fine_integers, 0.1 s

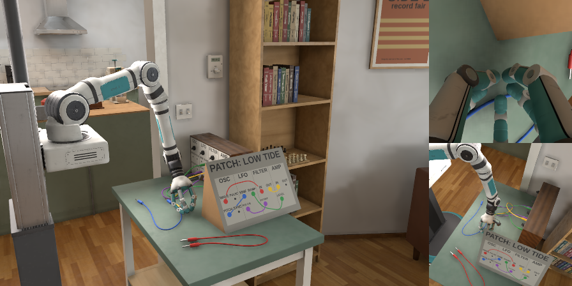R 515 8 30, 2 -59 -81, -97 -22 14, 22, tips 0 -14 146, 16 -5 146, 9 13 147, -15 22 147, -25 -8 147. Base. Camera -113 -1311 735, 48 83 -27, 86 -50 -1
51472,784,2955,20718,-15757,5333,2202,0,-1436,14637,1580,-483,14645,948,1290,14679,-1540,2176,14699,-2493,-823,14676,0,0,0

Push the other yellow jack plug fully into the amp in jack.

49352,1181,2950,20720,-15766,5329,2194,0,-1422,14631,1525,-531,14698,968,1312,14693,-1519,2205,14712,-2467,-877,14680,-15,-3,2
